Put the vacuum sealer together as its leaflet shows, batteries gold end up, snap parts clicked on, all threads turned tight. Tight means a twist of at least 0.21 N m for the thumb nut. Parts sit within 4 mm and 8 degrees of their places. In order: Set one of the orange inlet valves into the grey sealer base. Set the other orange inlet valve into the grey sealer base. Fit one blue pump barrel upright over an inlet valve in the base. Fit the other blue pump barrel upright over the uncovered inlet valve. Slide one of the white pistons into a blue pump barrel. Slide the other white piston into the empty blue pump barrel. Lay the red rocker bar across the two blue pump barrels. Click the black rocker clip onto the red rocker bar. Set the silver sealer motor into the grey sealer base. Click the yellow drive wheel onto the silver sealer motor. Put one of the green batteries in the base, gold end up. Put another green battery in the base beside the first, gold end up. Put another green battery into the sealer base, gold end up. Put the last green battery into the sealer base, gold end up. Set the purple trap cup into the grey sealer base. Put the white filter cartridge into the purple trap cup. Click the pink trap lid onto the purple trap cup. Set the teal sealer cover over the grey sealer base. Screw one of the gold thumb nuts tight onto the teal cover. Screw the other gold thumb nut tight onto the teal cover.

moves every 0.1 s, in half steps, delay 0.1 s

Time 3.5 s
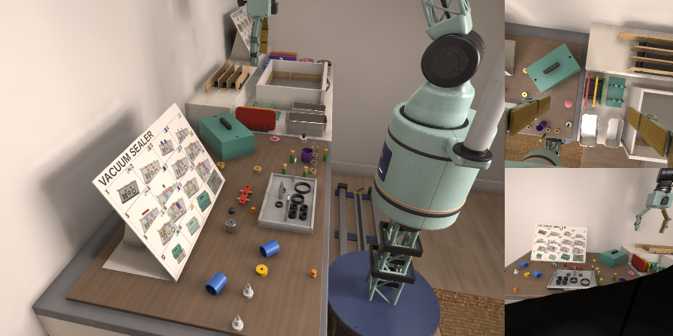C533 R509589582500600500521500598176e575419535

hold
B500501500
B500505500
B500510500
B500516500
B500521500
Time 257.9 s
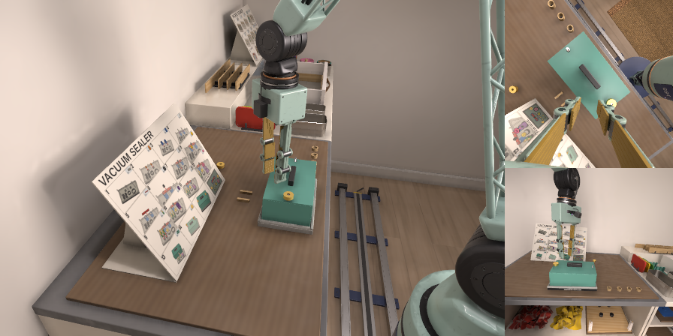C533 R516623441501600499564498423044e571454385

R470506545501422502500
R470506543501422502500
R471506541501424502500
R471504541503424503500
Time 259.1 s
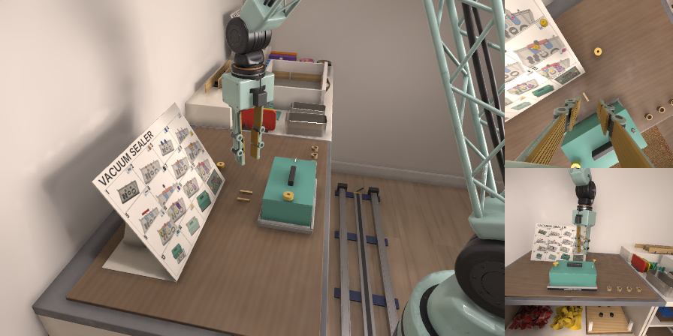C533 R499626465501600499574500567044e558464401

R474502538501424502500
R474504538502422501500
R474504538502422501500
R471506539502424501500
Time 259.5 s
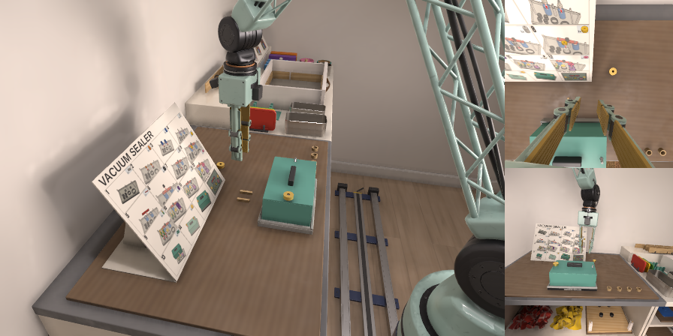C533 R493627474501600499519500598044e553469408

R471506539501424502500
R471504539501424502500
R473504542501424502500
R470506543502424501500
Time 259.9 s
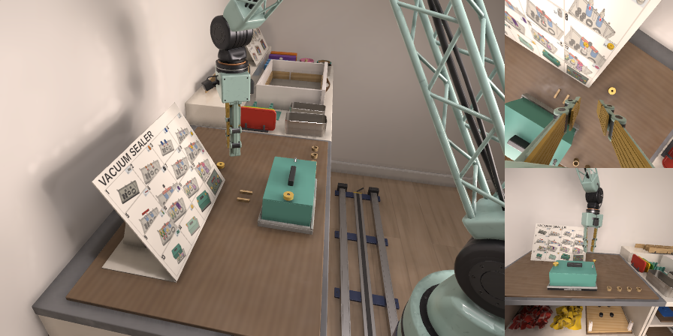C533 R486628482500600499464501593044e549473413

R470508545502422501500
R468512545501422502500
R470518545501424502500
R470532543501424502500
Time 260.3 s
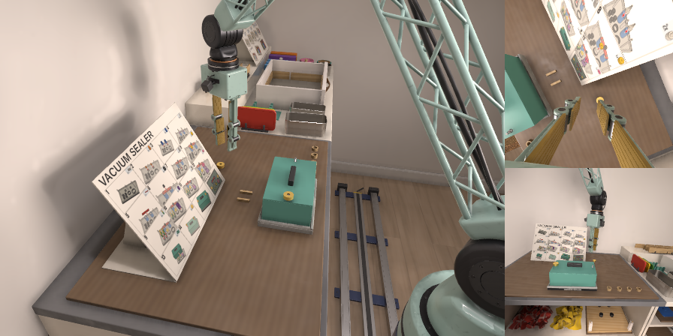C533 R480630492501600499420501560044e544480420

R475546536502424501500
R485564523502426501500
R493574508501432502500
R498564501503454503500
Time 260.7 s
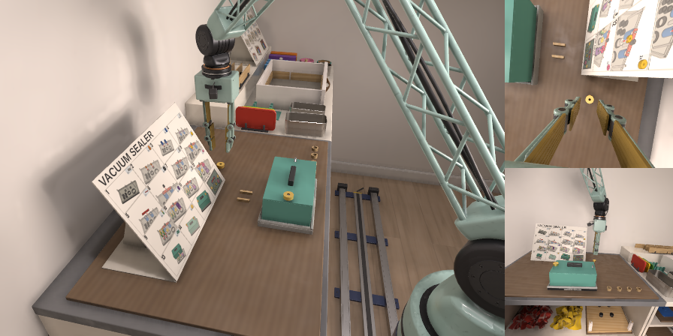C533 R476641498501600499400502509044e538489428

R501544498503480503500
R501522496
R500512500
R500506500500500500500
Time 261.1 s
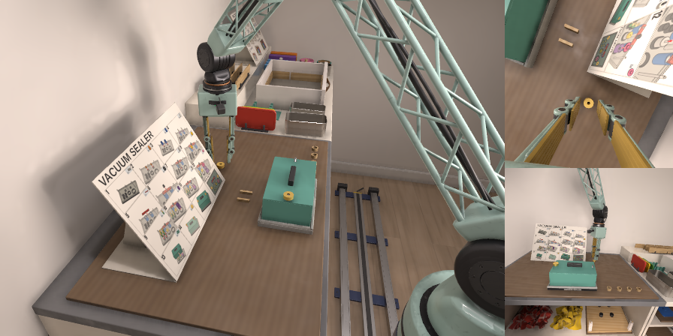C533 R476649498500600500400500494044e536491429

hold
hold
R500500500
hold
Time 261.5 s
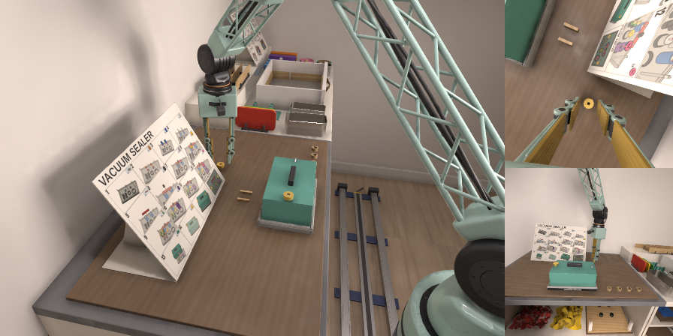C533 R476650498500600500400500494044e536491429

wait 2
R500508500
R500516500
R499522502
R500518500
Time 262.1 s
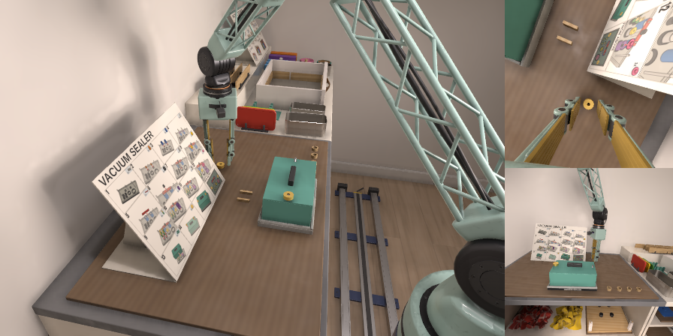C533 R476652498500600500400500494044e535492430

R502514501
hold
R500504500
hold
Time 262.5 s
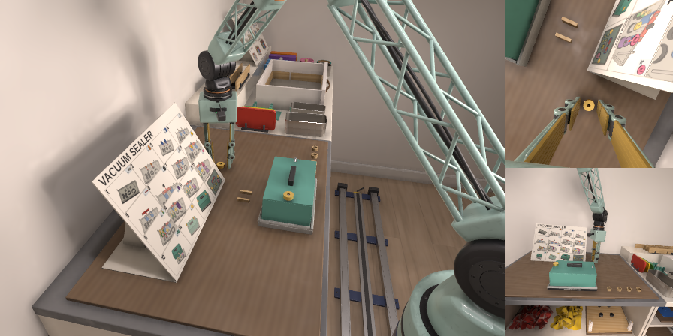C533 R476655498500600500400500494044e535493431

R500500500500500500478
R500500500
hold
hold
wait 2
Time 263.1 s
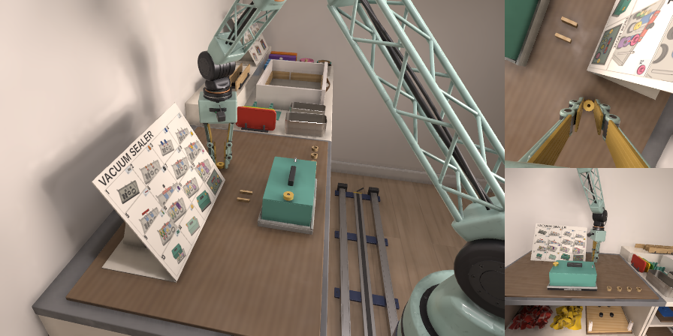C533 R476655498500600500400500494025e535493431

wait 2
R500486500
R502470501
R507448496500498500500
R519436491
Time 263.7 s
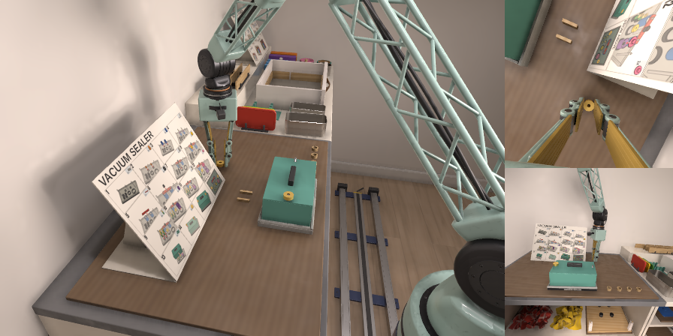C533 R476651498500600500400500494025e537490429

R550432479500494500500
R581440468500492500500
R602446458498490499500
R612450454497488497500
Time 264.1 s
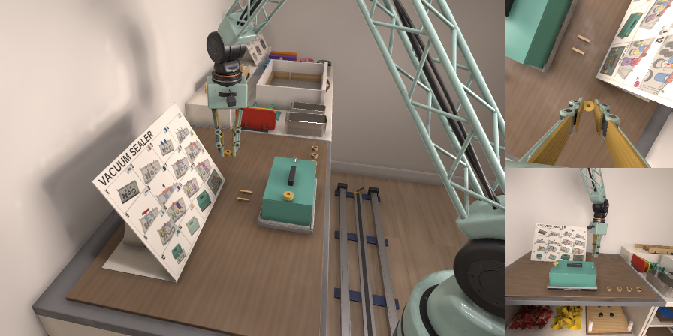C533 R485639494499600501400499490025e545481423

R614454453497488497500
R614456453497488495500
R615454451497486495500
R612456452495488494500
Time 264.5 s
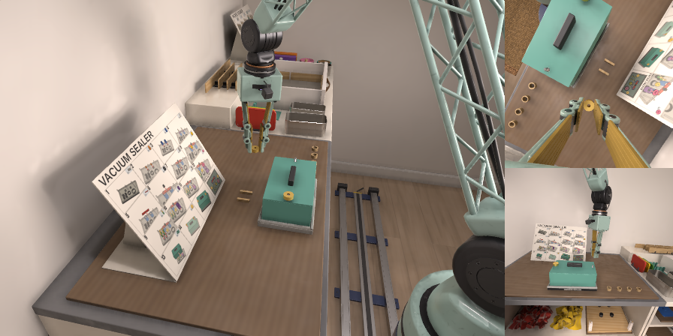C533 R512628483498600502402498480025e567464408

R607460455495490494500
R597468460495492494500
R574484470497494495500
R547502481497496495500
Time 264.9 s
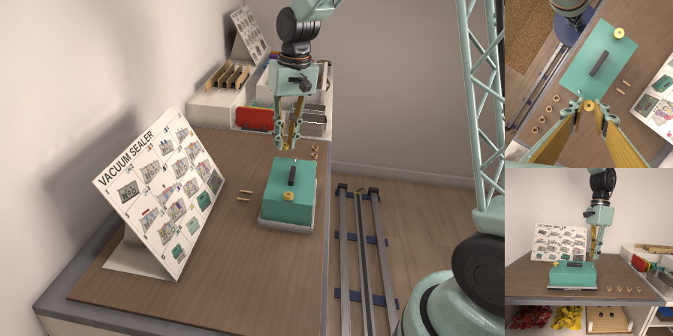C533 R533620474498600501404498474025e580456398

R521518492
R507526498
R499524502
R499516502
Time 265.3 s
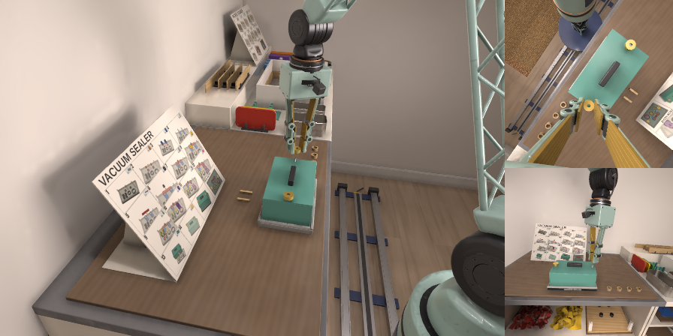C533 R537623472500600500404500472025e580457399

R500508500
R500504500
hold
R500502500
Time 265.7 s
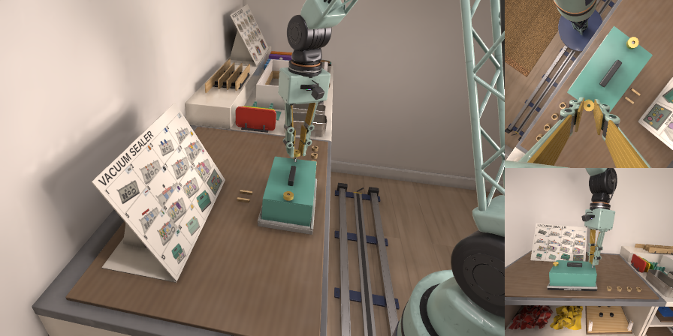C533 R537626473500600500404500472025e579457401

hold
hold
hold
R500502500
R500504500
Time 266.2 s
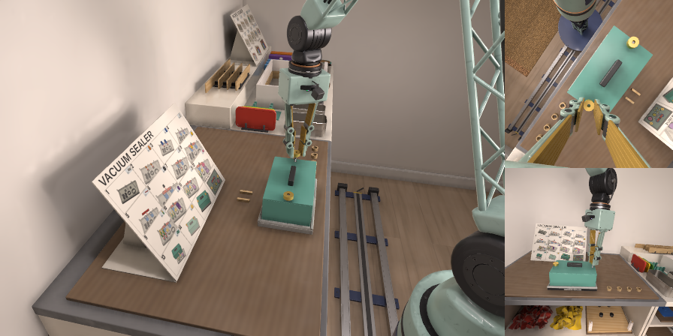C533 R537626473500600500404500472025e579457401

R500506500
R500506500
R500508500
R500510500
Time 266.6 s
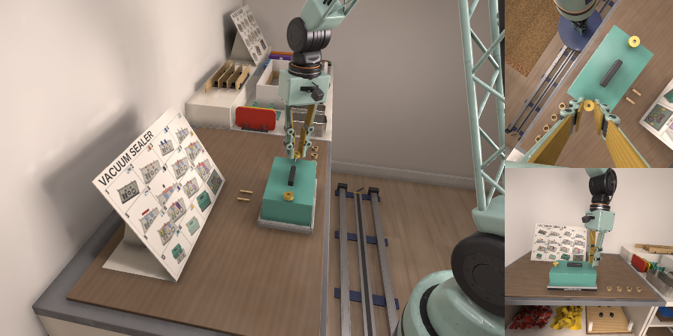C533 R537627473500600500404500472025e578458402

hold
hold
hold
R498500499
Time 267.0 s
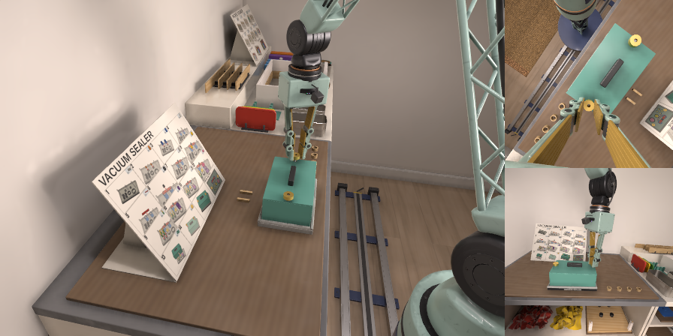C533 R537628473500600500404500472025e578458403

hold
R500500500
R500502500
R500508500
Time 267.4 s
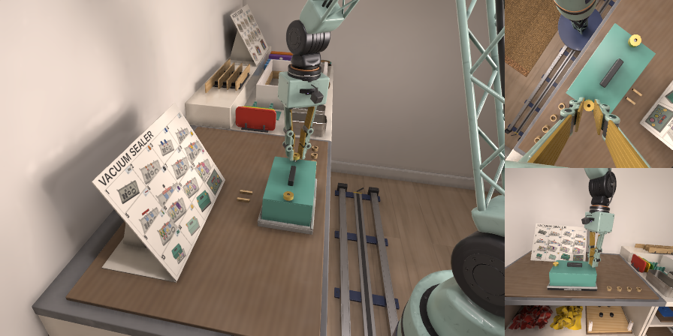C533 R537628473500600500404500472025e578458403

R500508500
R500504500
hold
hold
R500502500500534500500
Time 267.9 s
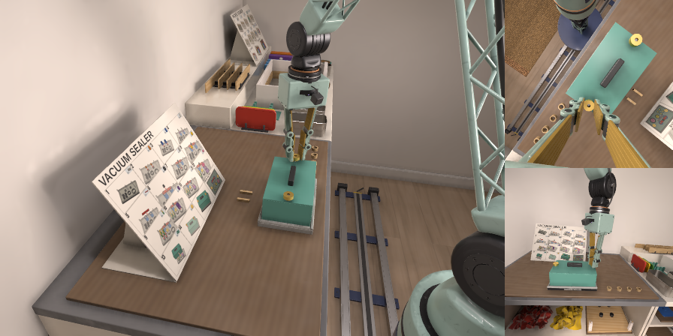C533 R537629473500600500404500472025e577459403

R500504500500568500500
R500504500500584500500
R500504500500586500500
R500504500500586500500
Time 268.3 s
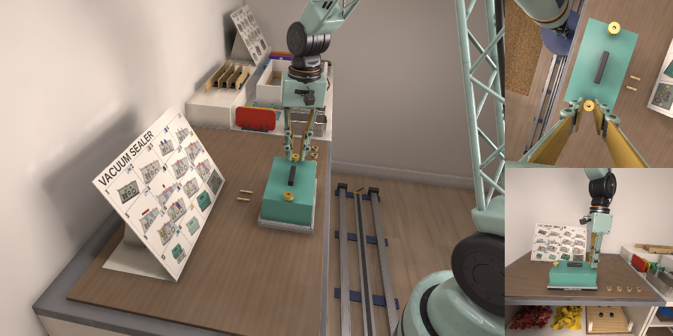C533 R537629473500600500402500518025e577459403

R500504500500586500500
R500502500500586500500
R500502500501586498500
R500502500501586498500
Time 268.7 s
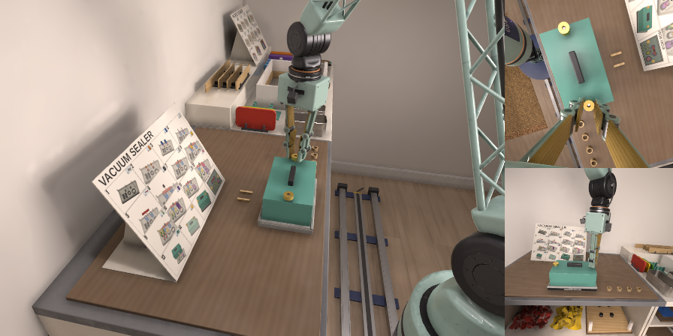C533 R537629473500600500431500572025e577459403

R500502500500584500500
R502502501499584502500
R502502501500584500500
R500502500501586498500
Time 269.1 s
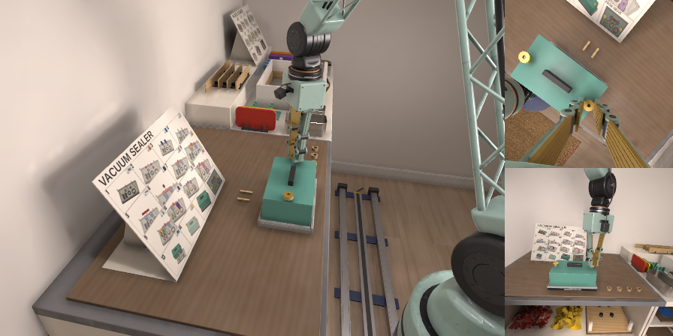C533 R537629473499600500485500599025e578459403

R500502500501586498500
R501502498500584500500
R502502499500584500500
R502502499500586500500
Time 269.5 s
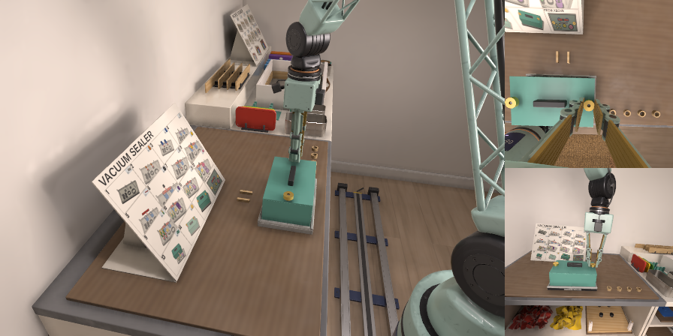C533 R537630473500600500545500590025e577459403

R501502498500586500500
R501502498500584500500
R501502498500584500500
R501502498500584500500
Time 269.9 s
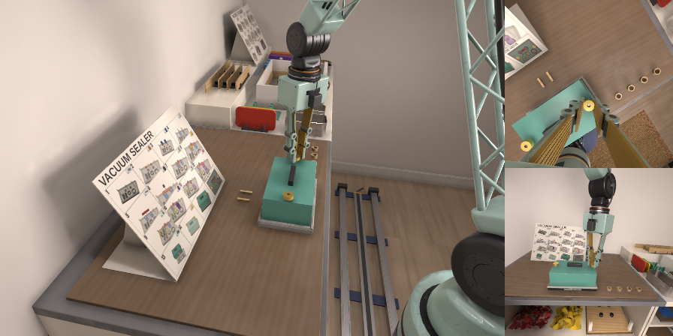C533 R537630473500600500588500547025e577459403

R501502498500586500500
R501502498500586500500
R501502498500584500500
R501502498500584500500
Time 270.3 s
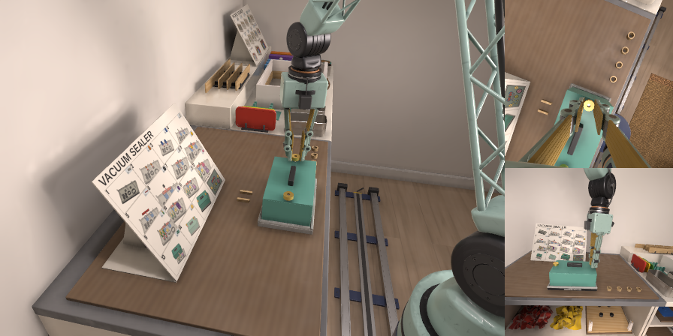C533 R537630473500600500599500487025e577459403

R501502498500586500500
R501502498498586499500
R501502498500584500500
R501502498500584500500
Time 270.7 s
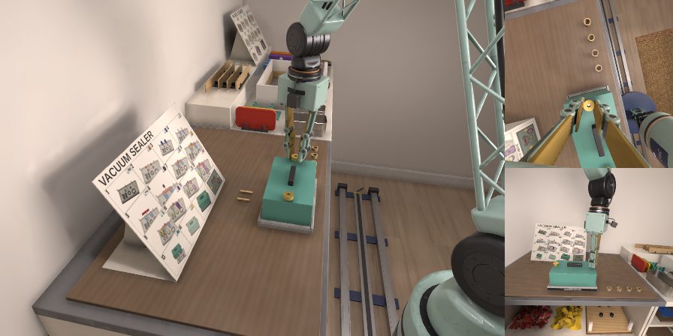C533 R537630473500600500578500438025e577459403

R501502498500584500500
R501502498498584499500
R499502498500586500500
R498502499500586500500
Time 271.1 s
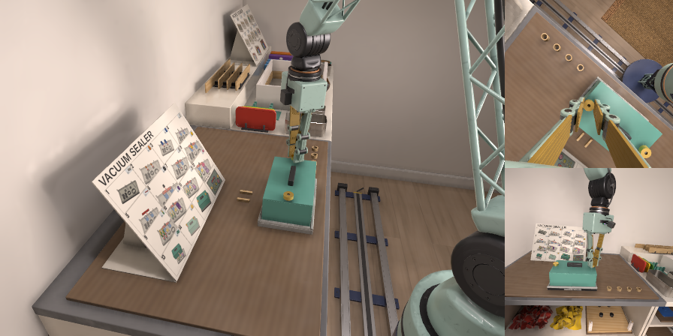C533 R537630473501600500521500402025e577459403

R500502500499584502500
R500502500499584502500
R500502500500584500500
R498502499500584500500
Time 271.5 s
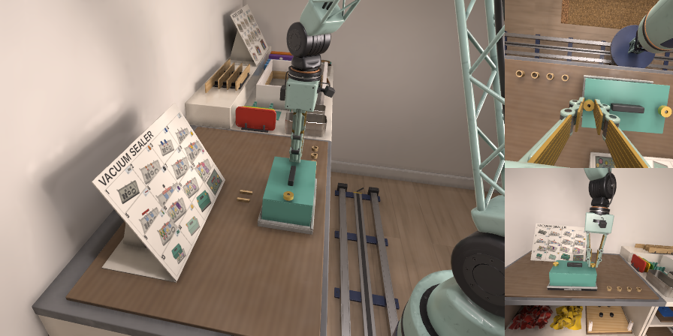C533 R537630473500600500460500408025e577459403

R498502499500574500500
R500502500500544500500
hold
hold
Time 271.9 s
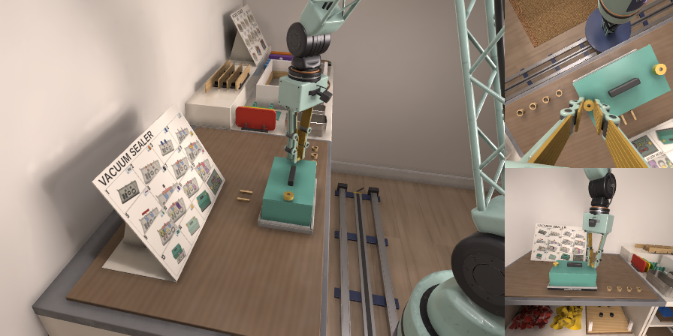C533 R537630473500600500426500433025e577459403

R500502500500500500511
hold
hold
R500502500500498500500
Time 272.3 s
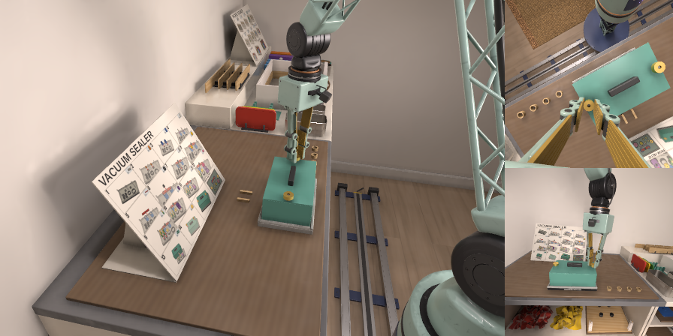C533 R537630473500600500426500433031e577459404

hold
R500500500500474500500
R500498500500442500500
R500498500500420500500
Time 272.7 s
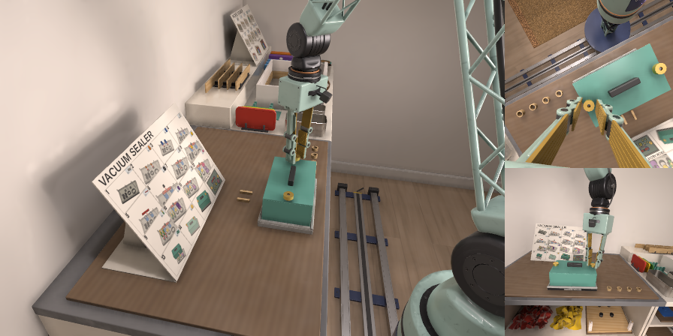C533 R537630473500600500430500428037e577459404

R500498500500414500500
R500500500500414500500
R500500500500416500500
R500500500500416500500
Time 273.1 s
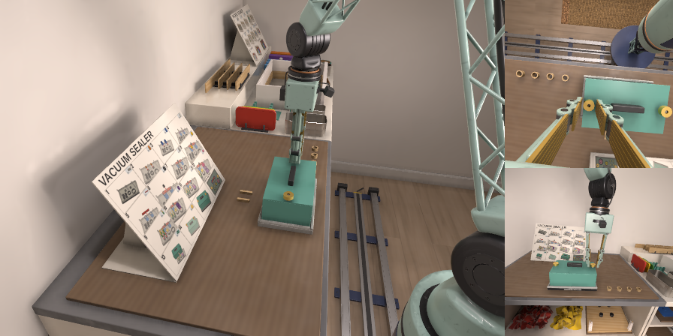C533 R537630473500600500491500400036e577459403

R500500500500416500500
R500500500500414500500
R500500500500414500500
R500500500498416499500
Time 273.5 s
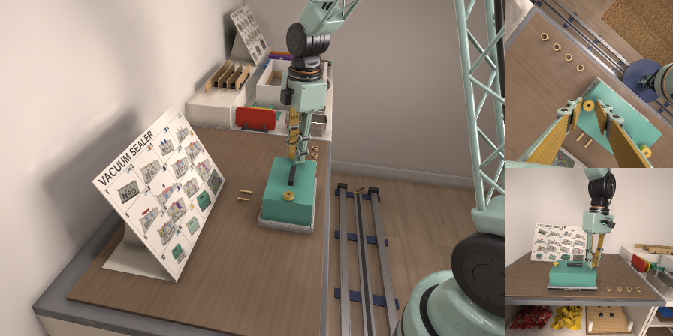C533 R537630473500600500550500414036e577459403

R500500500498416499500
R500500500499416502500
R500500500499414502500
R500500500500416500500
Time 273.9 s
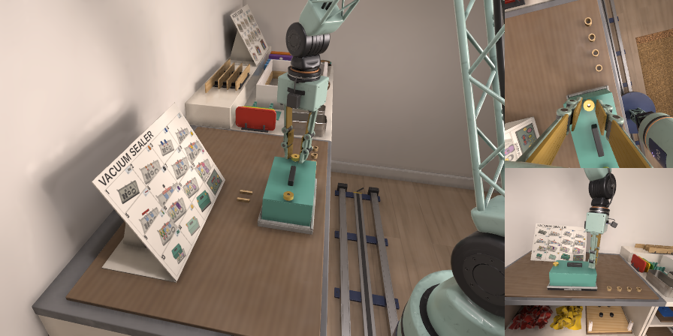C533 R537630473500600500591500459036e577459403

R498500499500416500500
R500500500500416500500
R500500500500414500500
R500500500500414500500
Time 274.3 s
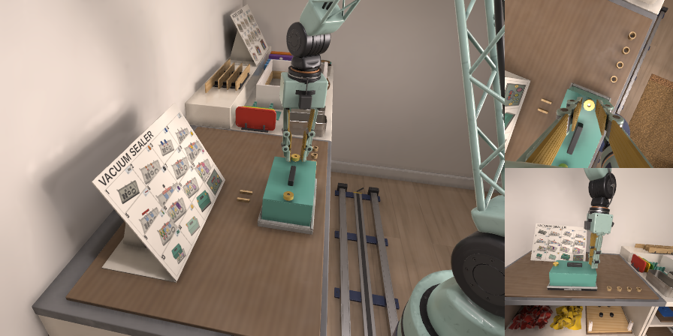C533 R537630473500600500598500519036e577459403

R500500500500416500500
R500500500500416500500
R500500500500416500500
R500500500500416500500
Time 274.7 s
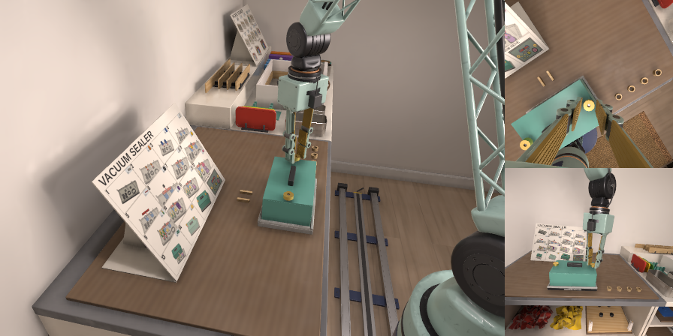C533 R537630473500600500568500573036e577459403

R500500500500416500500
R500500500500414500500
R500500500500414500500
R500500500500416500500
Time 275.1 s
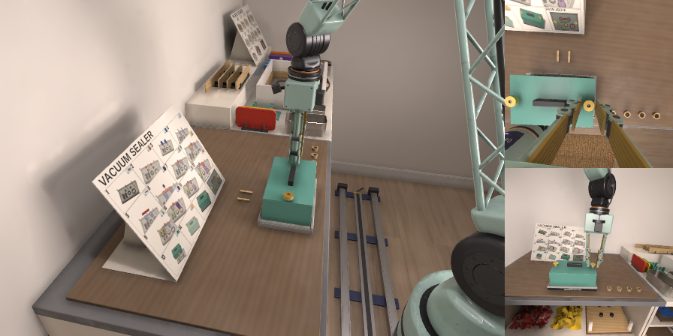C533 R537630473500600500513500599036e577459403

R500500500500416500500
R500500500500416500500
R500500500500416500500
R500500500500414500500
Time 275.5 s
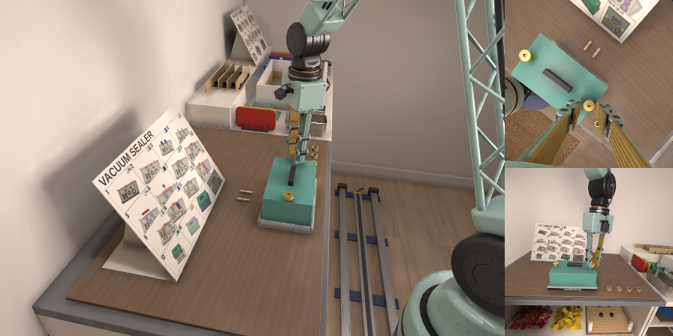C533 R537630473500600500460500592036e577459403

R500500500500414500500
R500500500500416500500
R500500500498416499500
R500500500498416499500
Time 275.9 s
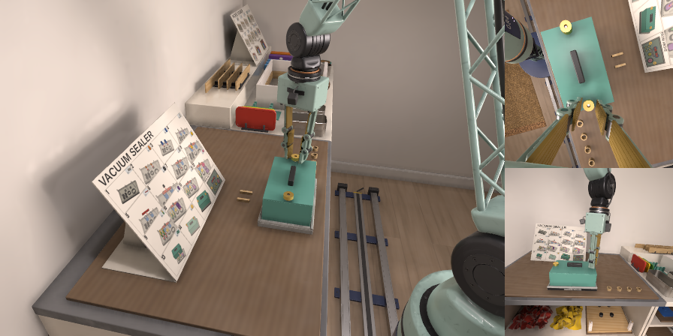C533 R537630473500600500414500552036e577459403

R500500500500416500500
R500500500499416502500
R501500498499418502486
R499502502500446500500
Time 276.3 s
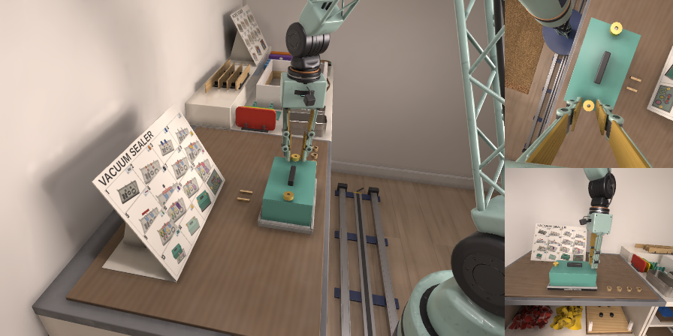C533 R537630472500600500400500492036e577459403

R500500500500478500500
hold
hold
hold
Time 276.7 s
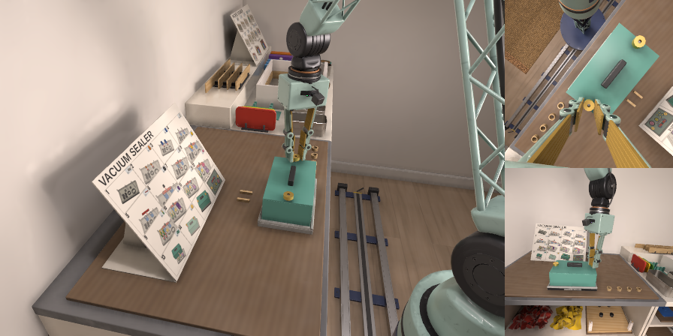C533 R537630473500600500405500468027e577459403

R500500500500504500494
R500500500500532500500
R500500500500564500500
R500500500500582500500
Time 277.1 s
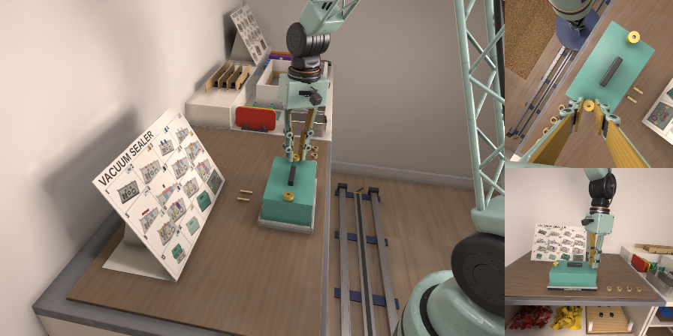C533 R537630473500600500400500491027e577459404

R500500500500584500500
R500500500500584500500
R500500500500584500500
R500500500501586498500
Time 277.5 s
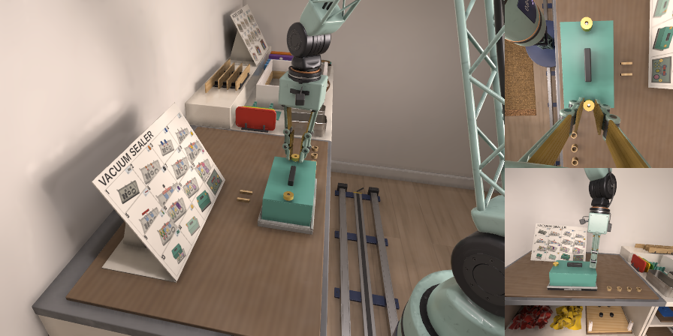C533 R537630473500600500413500550027e577459403

R500500500501586498500
R500500500500584500500
R500500500500584500500
R500500500500586500500
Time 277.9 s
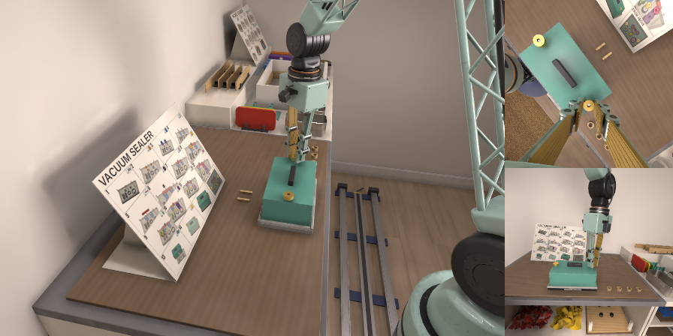C533 R537630473500600500459500591027e577459403

R500500500500586500500
R500500500500584500500
R500500500500584500500
R500500500500584500500
